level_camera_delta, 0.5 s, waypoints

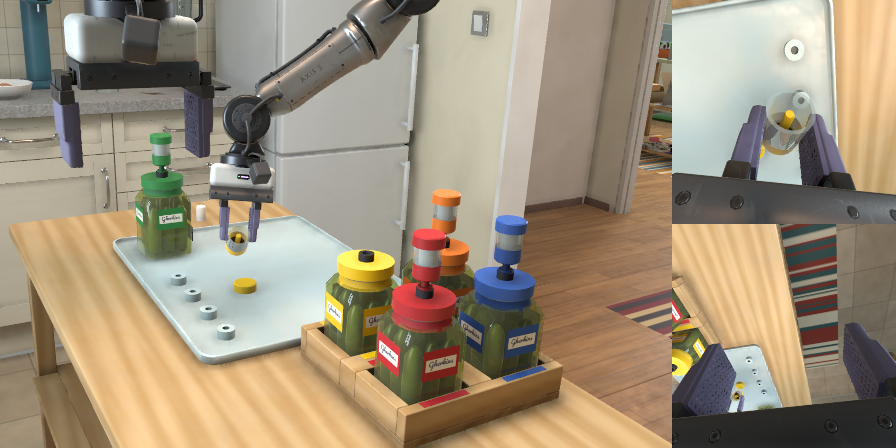R -162 139 607, 0 100 0, -87 0 -49, 94. L -136 380 1072, -4 96 -27, -98 -9 -17, 32. Base. Camera 1330, 1 32 95, 100 -4 0

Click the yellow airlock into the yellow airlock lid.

R499500500500500500500 L624434422432510486468 B500500500
